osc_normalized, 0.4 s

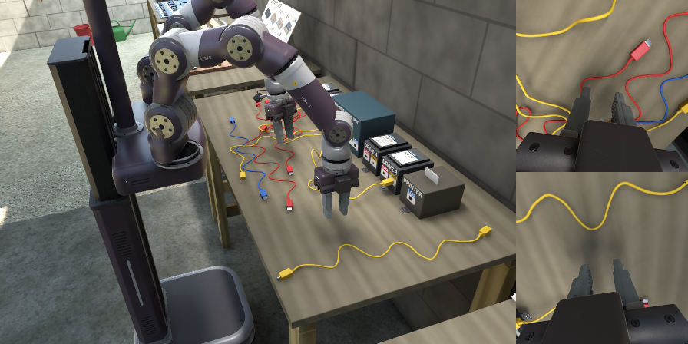R 406 -401 78, -1 -6 -100, -100 1 1, 32. L 420 4 78, 8 -16 -98, -92 -40 0, 32. Base. Camera 29 -1123 732, 21 81 -55, 96 -29 -6

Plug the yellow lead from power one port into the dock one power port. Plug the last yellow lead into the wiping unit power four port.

[-0.212, -0.111, -0.020, -0.024, 0.003, -0.458, 0.32, -0.205, -0.090, -0.020, -0.009, -0.001, -0.339, 0.32, 0.000, 0.000, 0.000]
